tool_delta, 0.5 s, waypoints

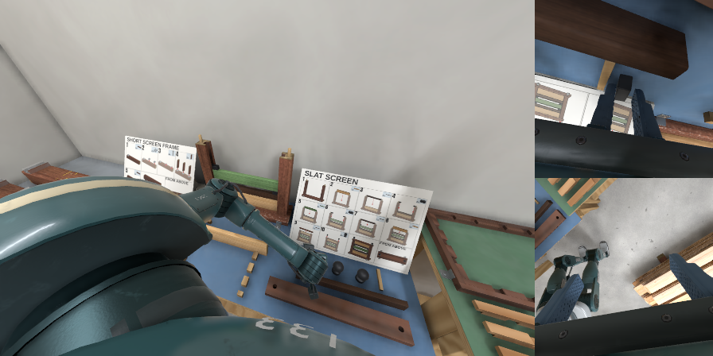R 543 103 -143, 0 100 0, 75 0 -67, 110. L 135 620 343, 10 80 60, -98 0 17, 22. Base. Head 42 38. Camera 648, 0 61 79, 100 0 0

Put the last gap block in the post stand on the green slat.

R500500500500500500500 L508500509 B500500500 E499500
